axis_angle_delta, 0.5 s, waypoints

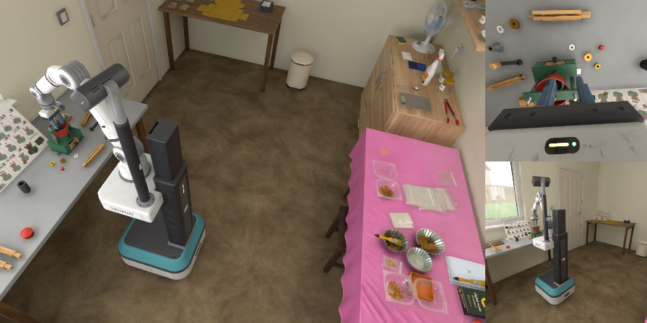R 544 -95 225, -1 0 -100, 0 100 0, 36. Base. Camera -667 831 1441, 12 -63 -77, -96 -27 7

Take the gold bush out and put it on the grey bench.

position: 6.4 -4.4 -0.5; rotation: -0.38 0.92 0.11 0.3
base: 0.0 0.0 0.0
